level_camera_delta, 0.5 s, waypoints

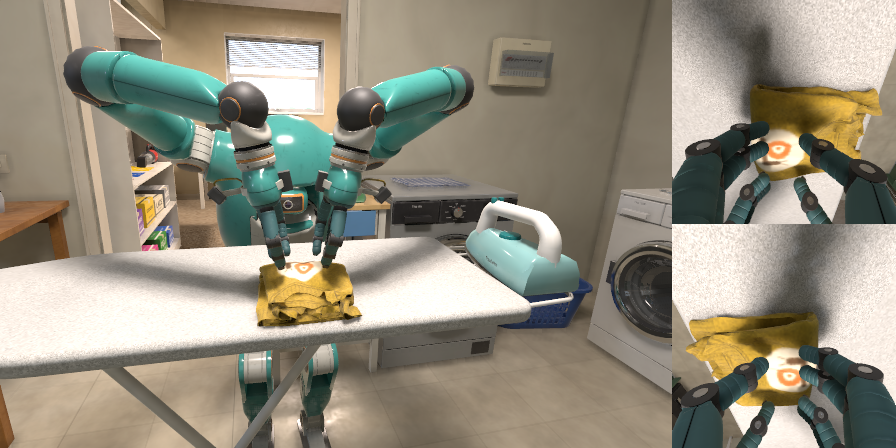R -89 221 583, 19 98 6, -17 -2 99, 30, tips 0 -24 145, 12 23 146, -12 23 147. L -13 222 595, -22 98 -1, 14 2 -99, 30, tips 0 24 145, 12 -23 147, -12 -23 147. Camera 1165, 1 28 96, 100 -2 0

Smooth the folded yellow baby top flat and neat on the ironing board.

R502518501500501500501t500500500i500500500m500500500 L500515501500500500499t500500500i500500500m500500500
